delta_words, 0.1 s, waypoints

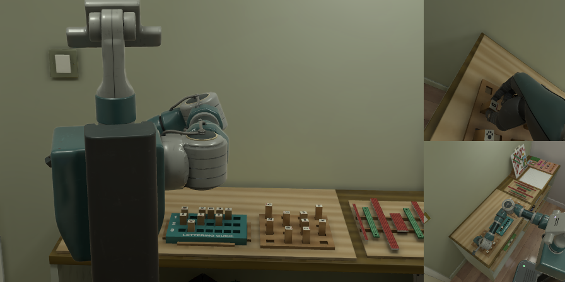R -310 779 1784, 0 100 1, 21 -1 98, 5, tips 15 32 124, 16 60 125, 6 44 72, -9 40 63, -21 39 57. Base. Camera 830, 0 31 95, 100 0 0

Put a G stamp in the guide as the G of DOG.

R up 9 tipaway 0 close 5t501514496i502487496m500500497r500500497l501501499 B500500500
